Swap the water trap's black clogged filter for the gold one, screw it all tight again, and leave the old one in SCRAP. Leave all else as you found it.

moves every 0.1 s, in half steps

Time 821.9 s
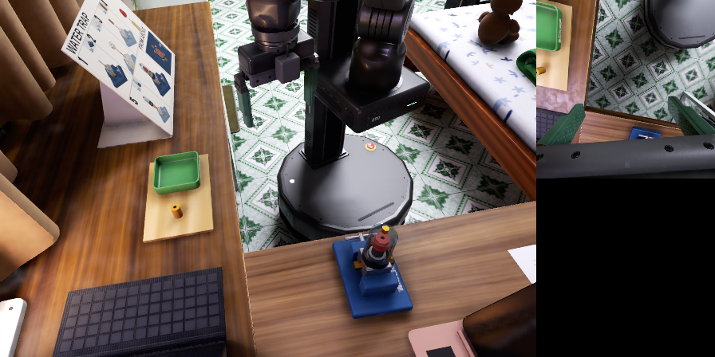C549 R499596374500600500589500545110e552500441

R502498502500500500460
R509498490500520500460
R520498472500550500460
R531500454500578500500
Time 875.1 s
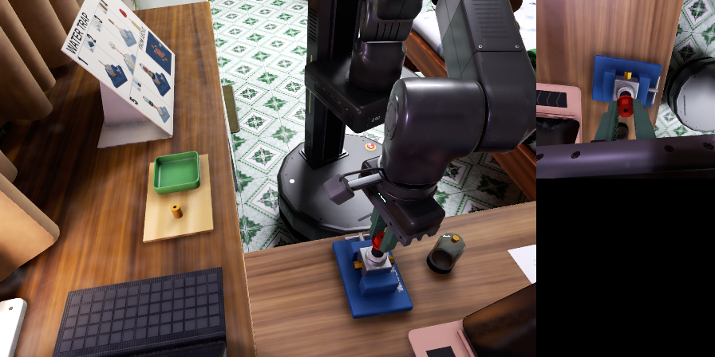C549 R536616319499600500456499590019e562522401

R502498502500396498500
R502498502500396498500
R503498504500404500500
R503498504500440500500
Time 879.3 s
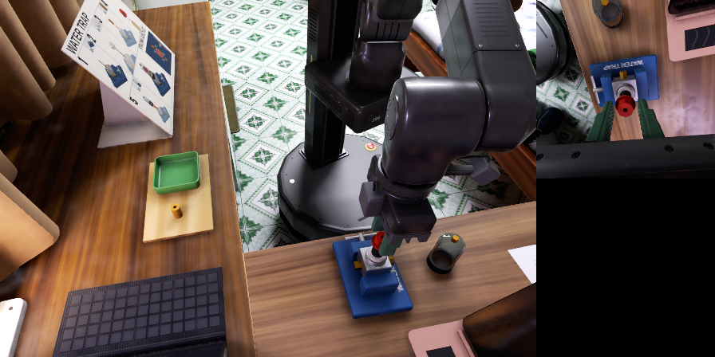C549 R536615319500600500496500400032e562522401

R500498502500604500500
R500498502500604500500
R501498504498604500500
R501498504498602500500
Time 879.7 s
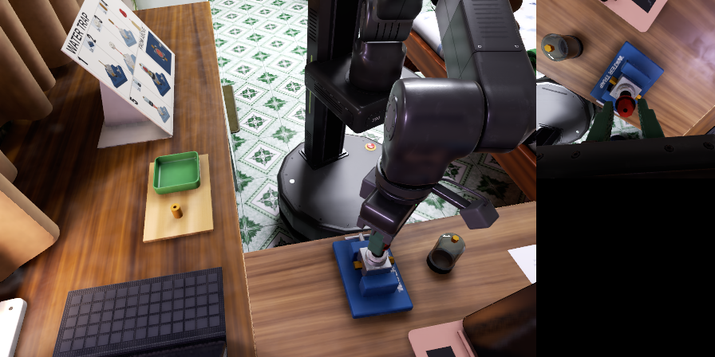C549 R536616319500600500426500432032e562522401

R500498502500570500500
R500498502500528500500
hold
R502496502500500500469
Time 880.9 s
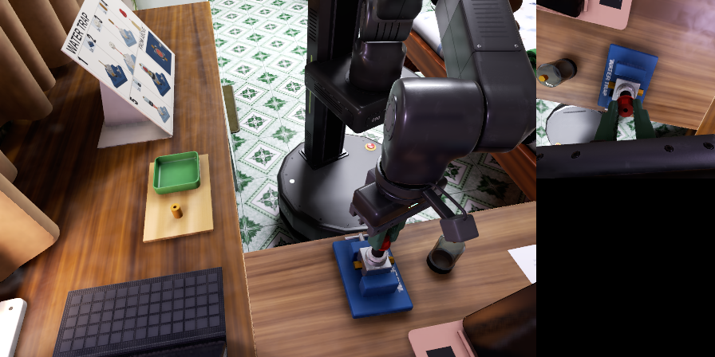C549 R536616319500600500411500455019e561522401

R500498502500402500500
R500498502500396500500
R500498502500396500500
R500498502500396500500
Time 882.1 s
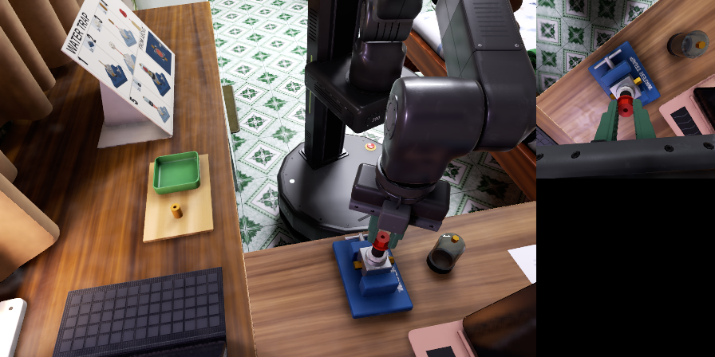C549 R536615319500600500596500473019e562522401

R500498502500396500500
R500498502500396500500
R502498502500396500500
R502498502500396500500
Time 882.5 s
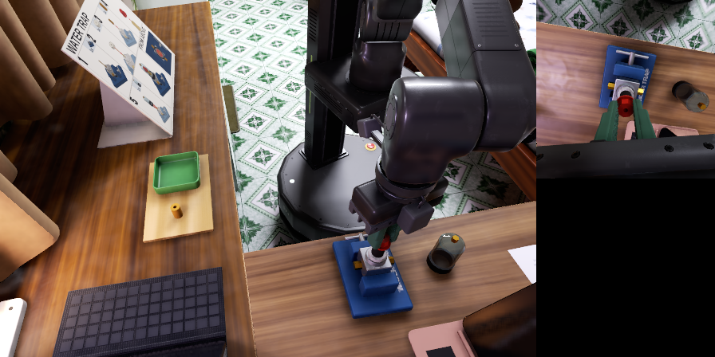C549 R536615319500600500587500549019e562522401

R502498502500396500500
R502498502500396500500
R502498502500396500500
R502498502500396500500
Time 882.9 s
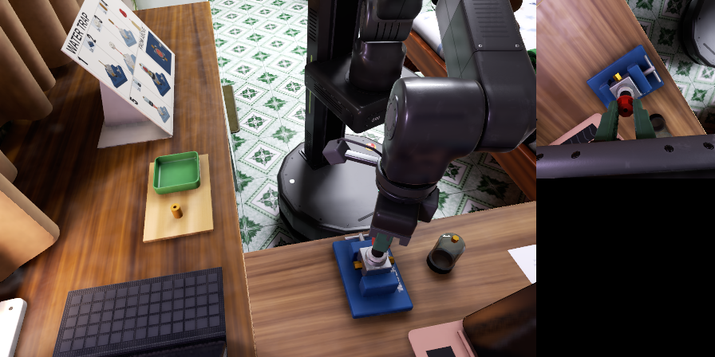C549 R536615319500600500537500593019e562522401

R502498502500396500500
R502498502500396498500
R502498502500394498500
R502498502500394500500
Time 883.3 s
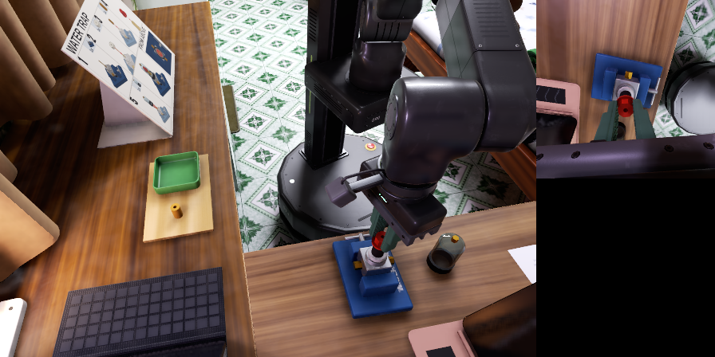C549 R536615319500600500451500587019e562522401

R502498502500396500500
R502498502500400500500
R502498502500432500500
R500498502500472500500
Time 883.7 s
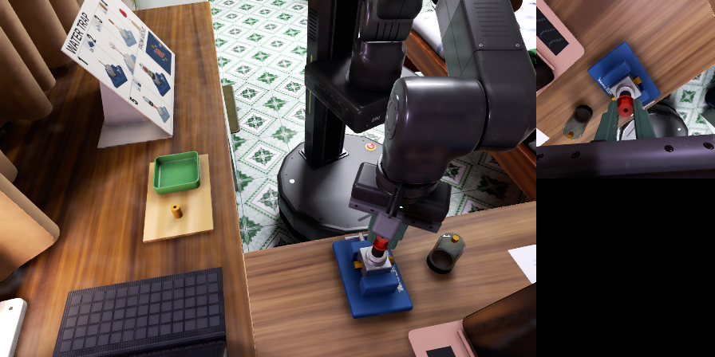C549 R536615319499600500407500537019e562522401

hold
hold
R502498502500500500513
hold
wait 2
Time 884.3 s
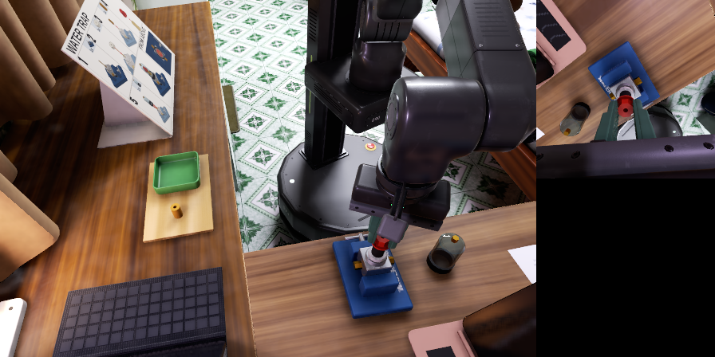C549 R536615319499600500406500534020e562522401

hold
hold
R499498504500504500500
R501498504500536500500
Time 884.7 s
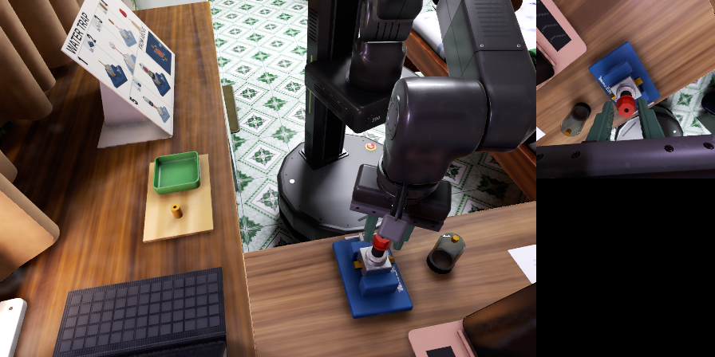C549 R536615319500600500407500536032e562522401

R500496502500576500500
R500496502500598500500
R500498502500604500500
R501500504498604500500
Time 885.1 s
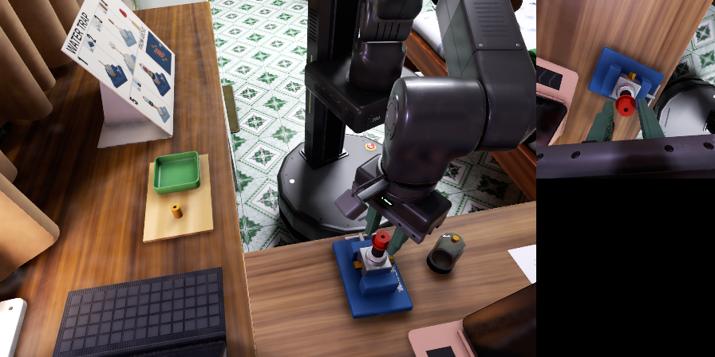C549 R536615319500600500440500580032e562522401

R500498502498604500500
R500496502500604500500
R500498502500604500500
R503500504500604500500
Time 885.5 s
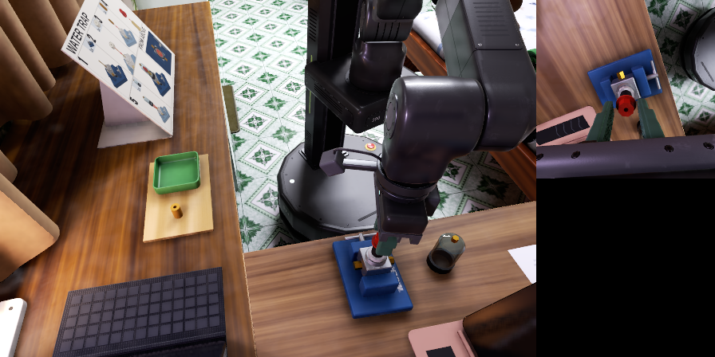C549 R536615319500600500524500597032e562522401

R503498504500604500500
R500498502500604500500
R500498502500604500500
R500498502500604500500
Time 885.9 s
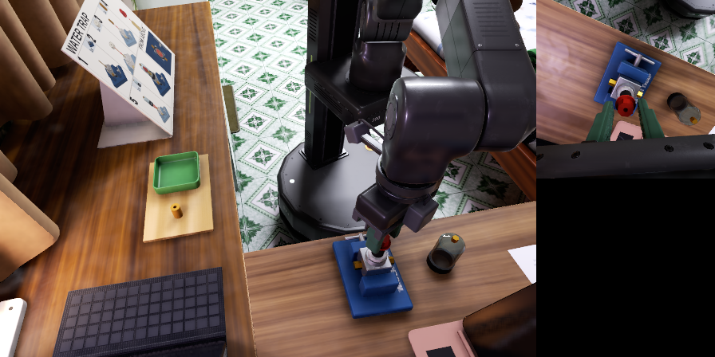C549 R536615319500600500580500560032e562522401

R500498502500604500500
R500498502500604500500
R500498502500604500500
R500498502500604500500
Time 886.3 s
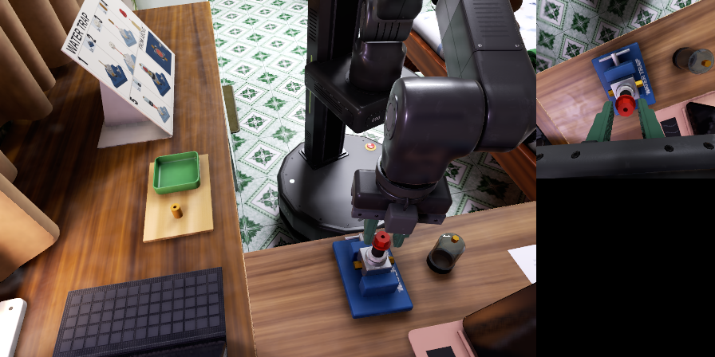C549 R536615319500600500597500476032e562522401

R501498504500604500500
R501498504498604500500
R502498502498604500500
R502498502500604500500
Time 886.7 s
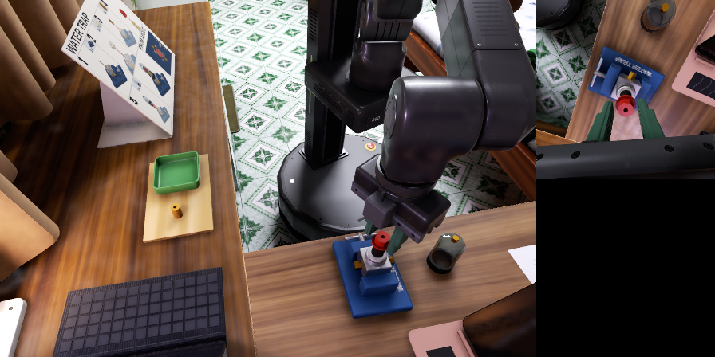C549 R536615319500600500552500415032e562522402

R500498502500604500500
R500498502500604500500
R500496502500602500500
R500498502500570500500
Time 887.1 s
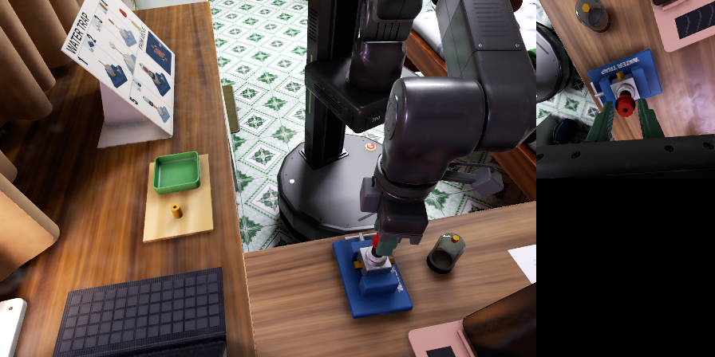C549 R536615319500600500477500403032e562522401

R501498504500528500500
hold
R500498502498500500469
hold
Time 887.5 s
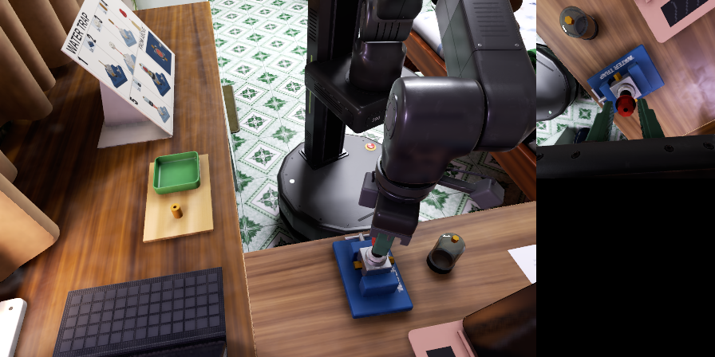C549 R536615319500600500465500406032e562522401

hold
hold
R502496502500496500500
R502496502500464500500
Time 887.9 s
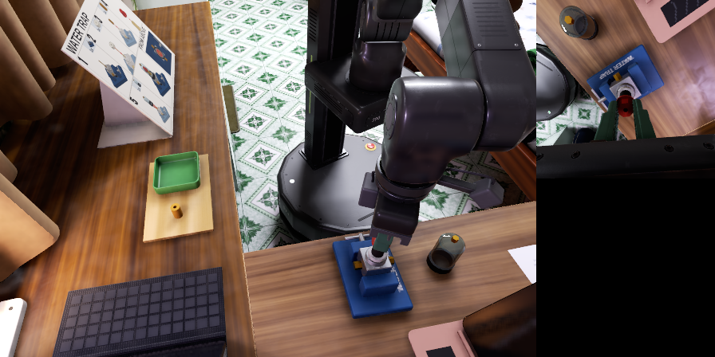C549 R536615319500600500466500406019e562522401

R502496502500424500500
R500496502500402500500
R500496502500398500500
R500496502500398500500
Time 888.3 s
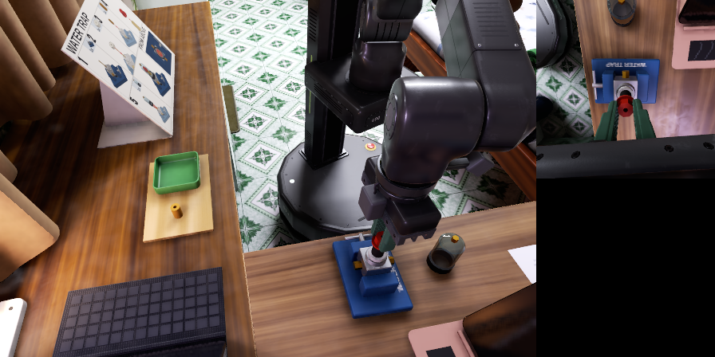C549 R536615319500600500530500405019e562522401

R500496502500398500500
R500496502500398500500
R502496502500398500500
R502496502500396500500
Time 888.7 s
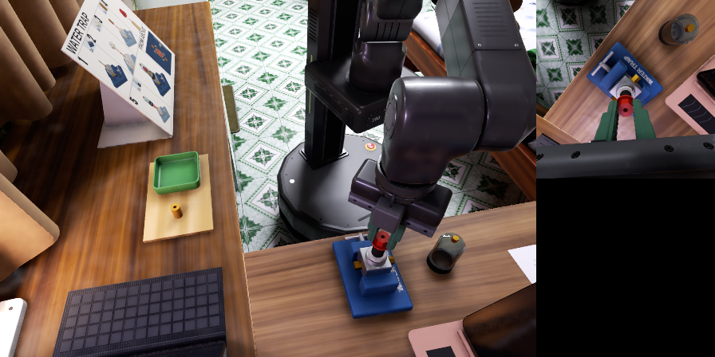C549 R536615319500600500588500453019e562522401

R502496502500396500500
R500496502500398500500
R500496502500398500500
R500496502500396500500
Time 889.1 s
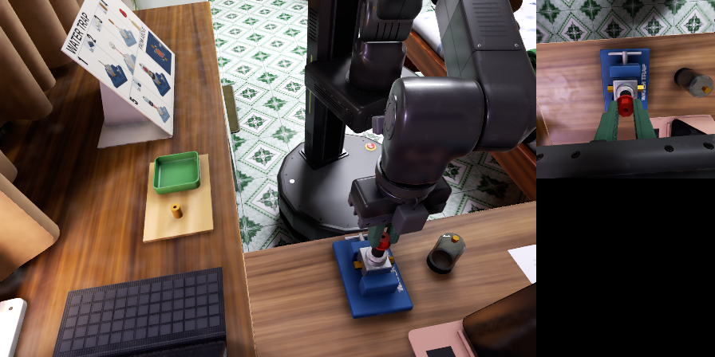C549 R536615319500600500596500528019e561522401

R500496502498396500500
R500496502498398500500
R500496502500398500500
R500496502500398500500
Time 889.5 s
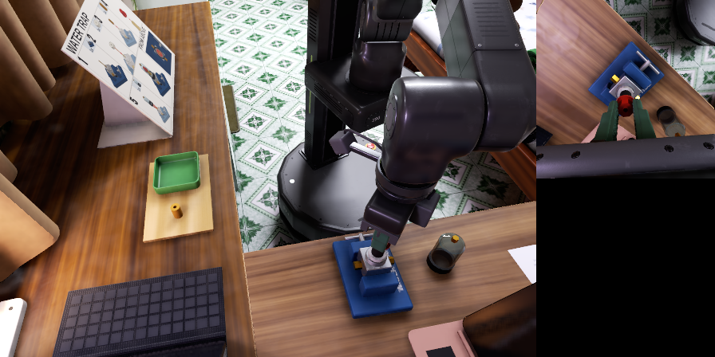C549 R536615319500600500549500587019e562522401

R500496502500398500500
R500494502500396500500
R502496502500396500500
R502496502498398500500
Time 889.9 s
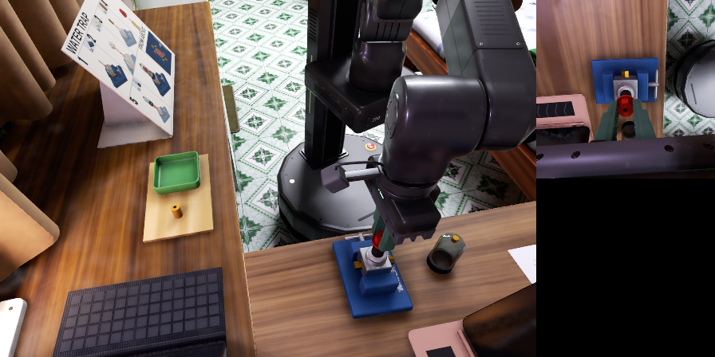C549 R536615319500600500473499596019e562522401

R501498504500400500500
R501498504500432500500
R500498502500472500500
hold
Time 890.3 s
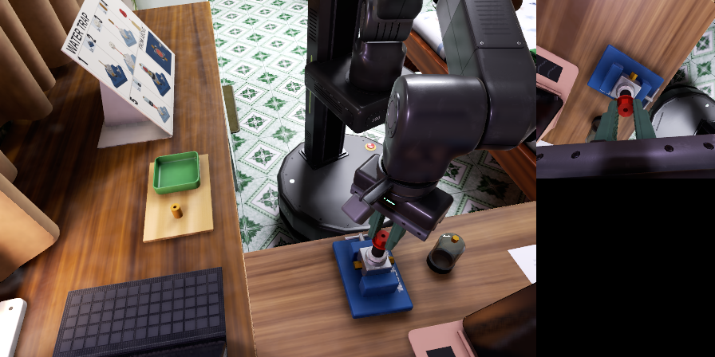C549 R536615319500600500431500572019e562522402

hold
R500478502500510500500
R492458503500522500500
R462454502500556500500
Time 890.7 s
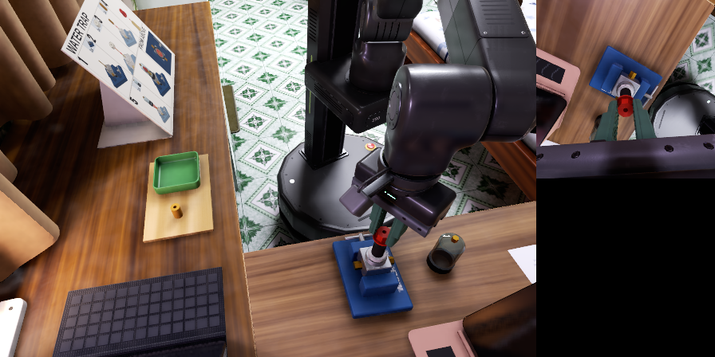C549 R535610319500600500436499577019e561521403

R427464498498588500500
R408482497500604500500
R406500497500608500500
R411524499500610500500
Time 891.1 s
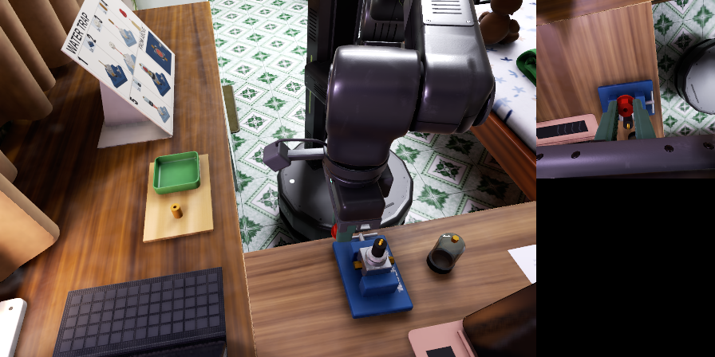C549 R517606318500600500504500600019e553525400

R421544499500610502500
R443568499500608502500
R466586502498604502500
R484594503498580500500
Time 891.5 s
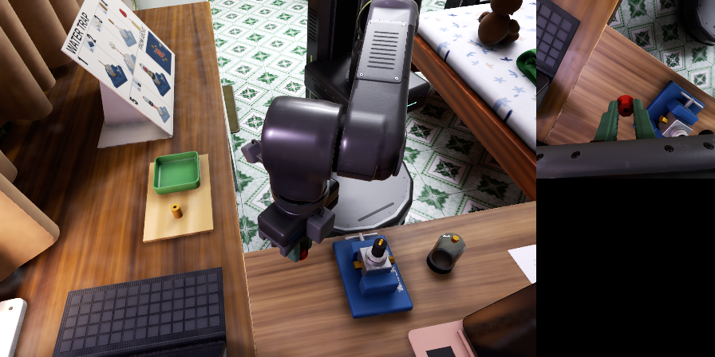C549 R504621317500600501575500566019e545532395

R494592503498550500500
R498574502500524500500
R500550502500508500500
R500524502
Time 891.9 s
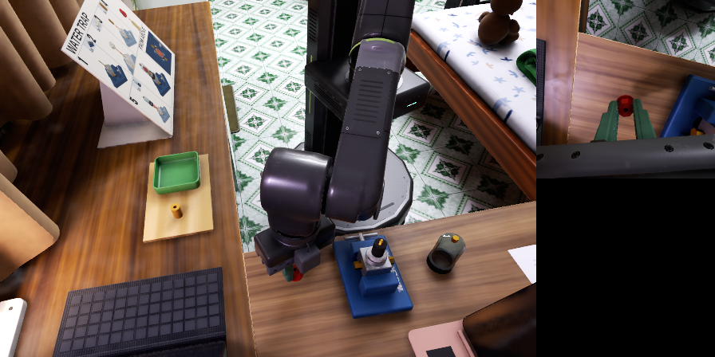C549 R503637317500600500589500546019e543538391

hold
hold
hold
hold
R502514502
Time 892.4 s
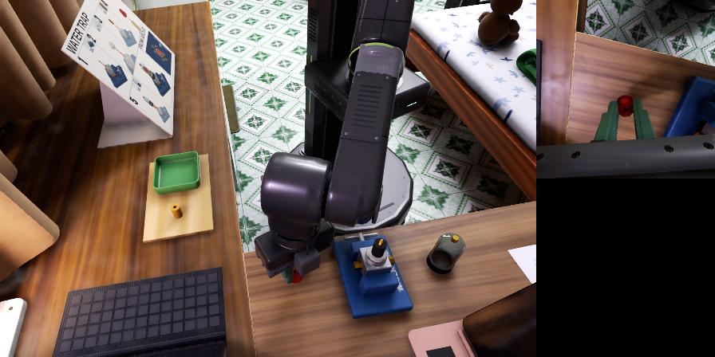C549 R503639317500600500589500546019e543539390

R502528502
R502528502
R500518502
R501510504
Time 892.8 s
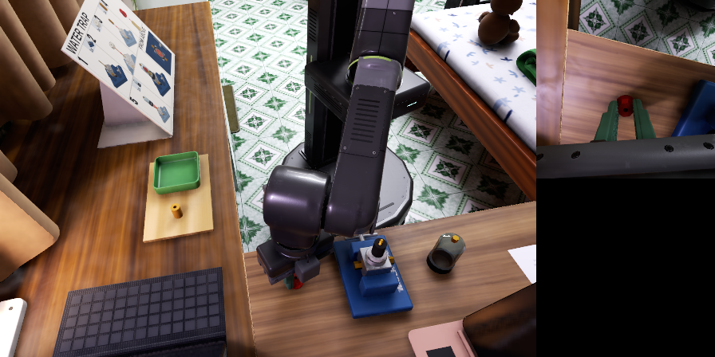C549 R503644317500600500589500546019e543541389

hold
hold
hold
R500498502500500500523
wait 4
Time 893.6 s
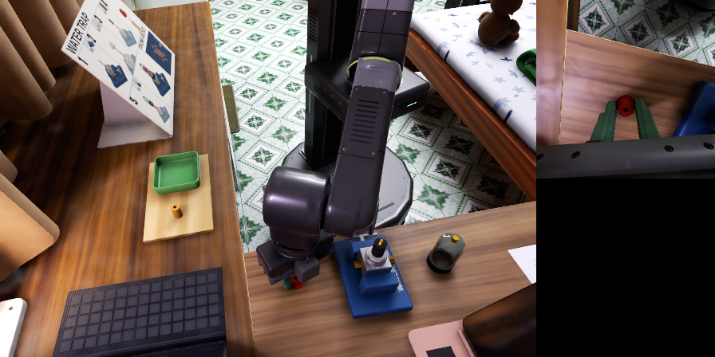C549 R503645318500600500589500546025e543541389

hold
hold
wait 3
R500476502
R500450502498500500495
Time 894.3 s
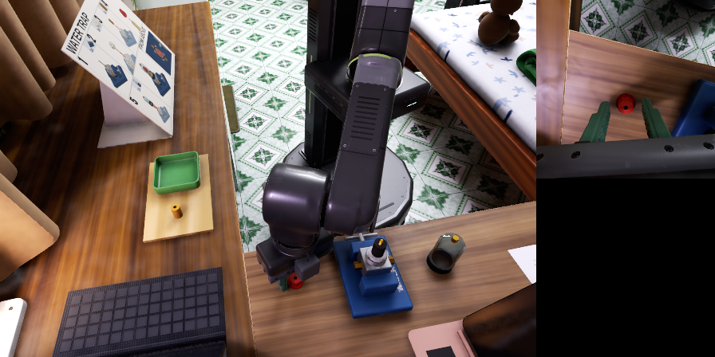C549 R503641317500600500589500546042e543541389

R500418502
R502398502
R514386502500496500500
R531390503500490500500
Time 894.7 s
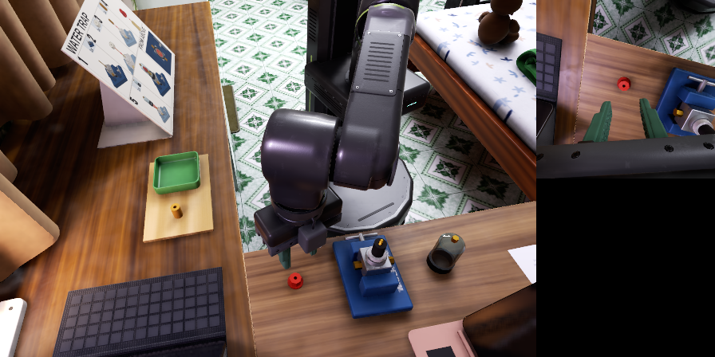C549 R504623317500600499588500547037e545532395

R568416505502486500500
R601450507502484500500
R615478507500484500500
R607492508500484500500
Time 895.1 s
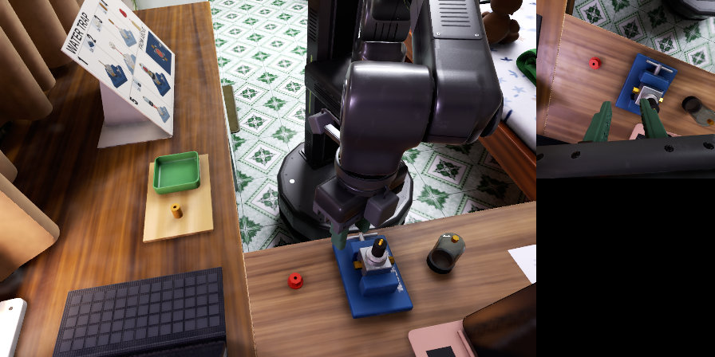C549 R523610318500600500582500557037e556524401

R582502507500488500500
R554504505500492500500
R527500504
hold
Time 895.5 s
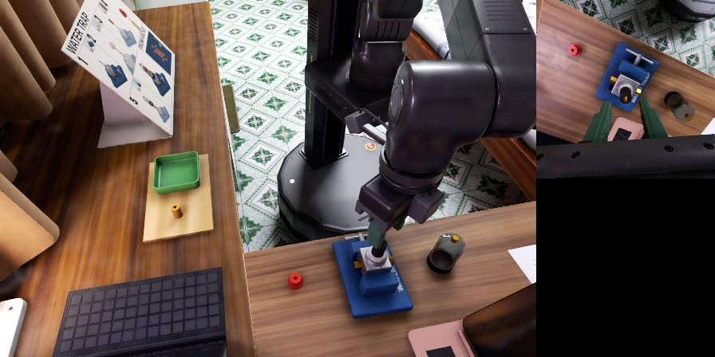C549 R536611319499600500578500562037e562521403

R500498502
hold
R500502502
R500514502
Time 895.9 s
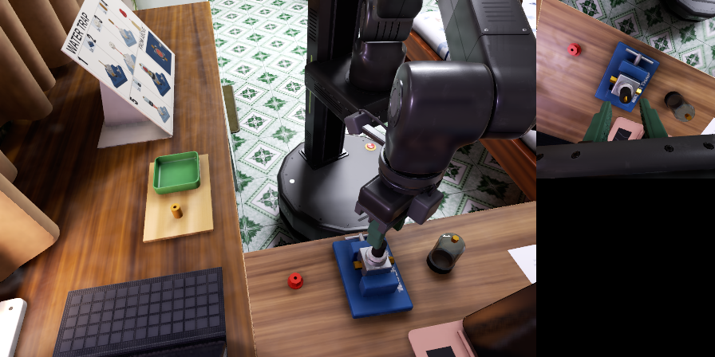C549 R536611319500600500578500562037e562521403

R500530502
R500542502
R501544504
R501534504
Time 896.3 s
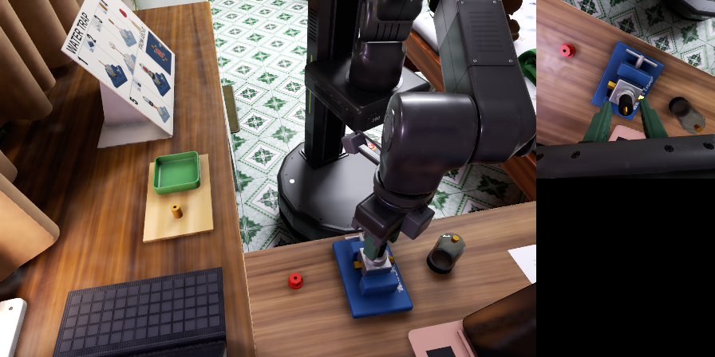C549 R536621319500600500578500562037e561523400

R500520502
R500510502
hold
hold
R500496502500500500464
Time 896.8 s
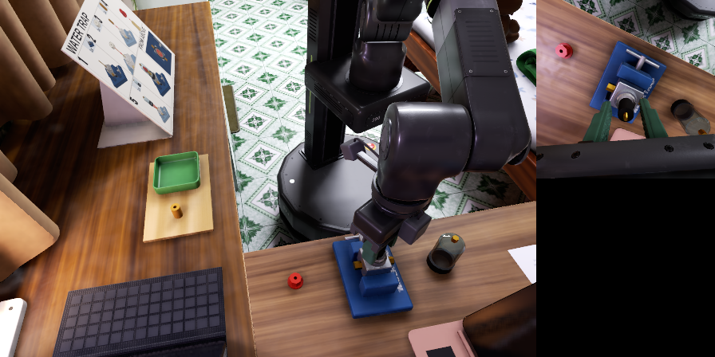C549 R536623319500600500578500562037e561524399

hold
hold
hold
hold
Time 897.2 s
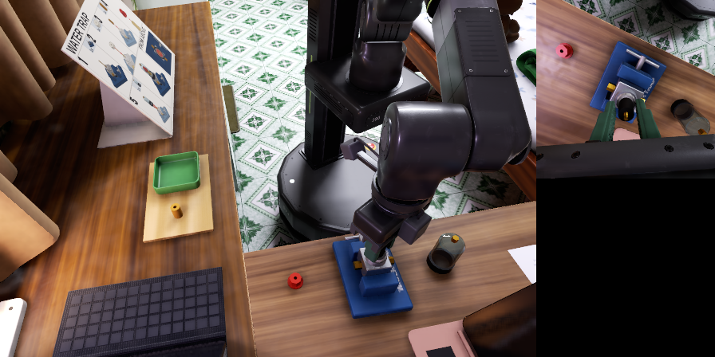C549 R536623319500600500578500562018e561524399

hold
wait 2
R501478504
R501454504
R500430502
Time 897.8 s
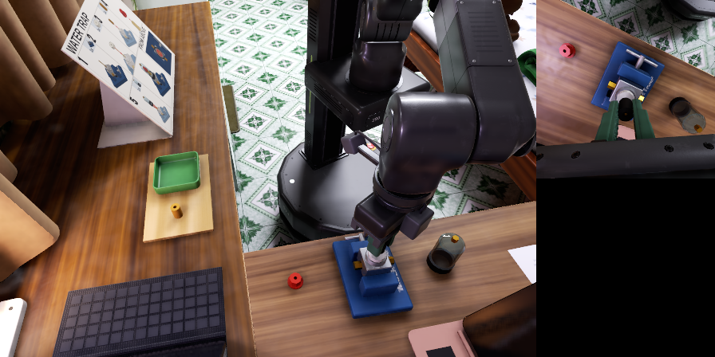C549 R536618319500600500578500562018e561523401

R493424507500502500500
R460438529500510500500
R424460553500518500500
R402480567500520498500
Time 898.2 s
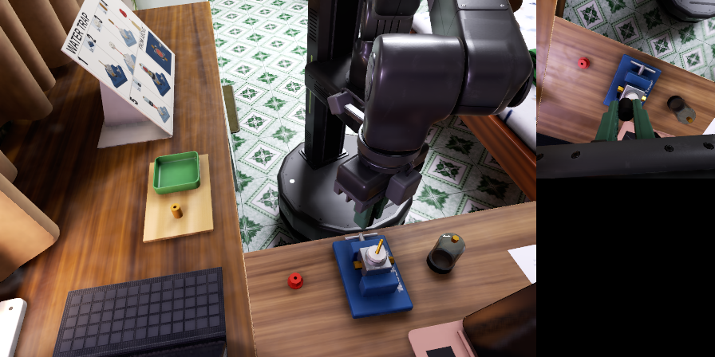C549 R527606325500600500583500556018e558518407

R396492570500520500500
R396498572500520502500
R396498572500520502500
R396496572500522500500
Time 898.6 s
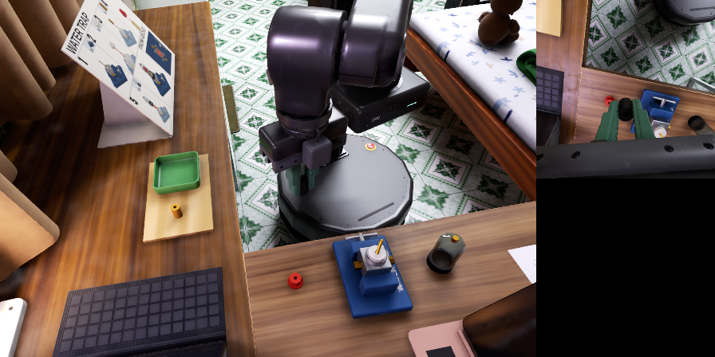C549 R504605340500600500590500543018e548514415

R395498572500522500500
R394498570500520502500
R396498570502520502500
R396498572502522500500
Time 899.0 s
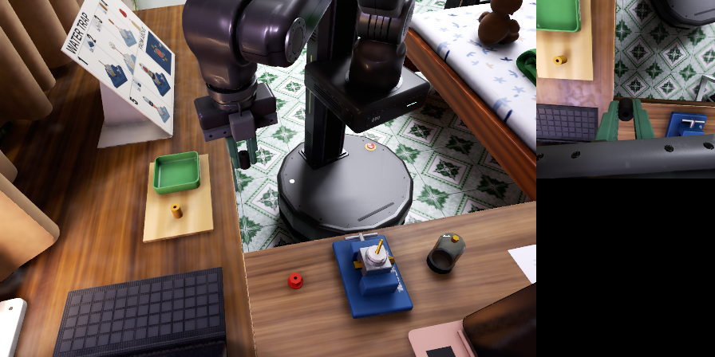C549 R484605353500600500595500530018e538514420

R396500572500522500500
R396506570500520502500
R398512570500520502500
R400526567500520502500
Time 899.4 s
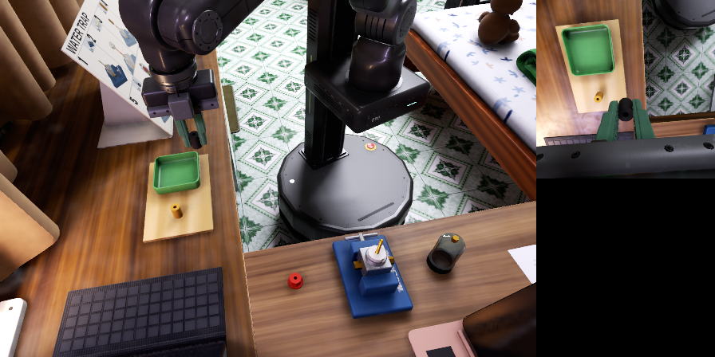C549 R458606370500600500599500513018e526516424

R407544564500520502500
R423564551500520500500
R445578538500518500500
R471570521500514502500
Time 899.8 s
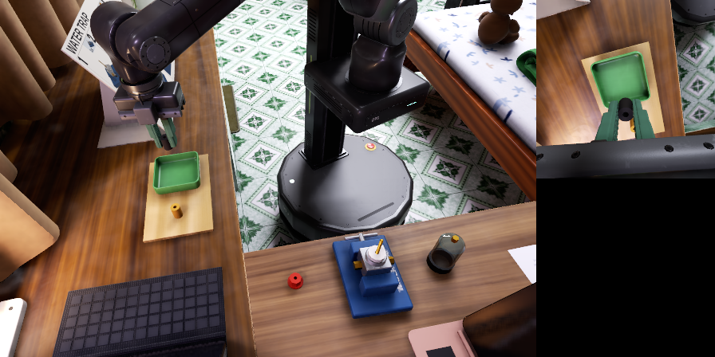C549 R441620381501600500600499498018e514524424

R489550510500510502500
R500524502
hold
hold
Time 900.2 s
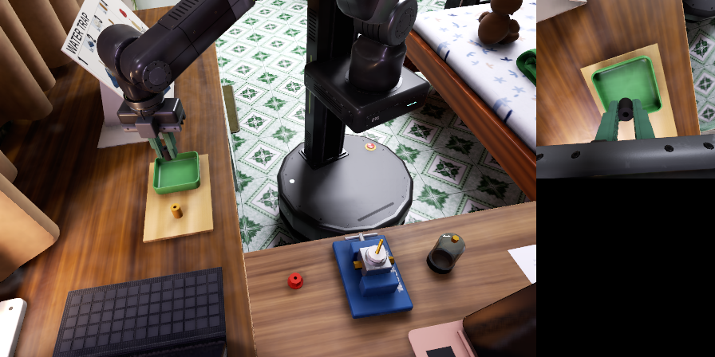C549 R439627382500600500600500494018e511526423

R502498500
hold
hold
R502500500
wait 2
R502498500
hold
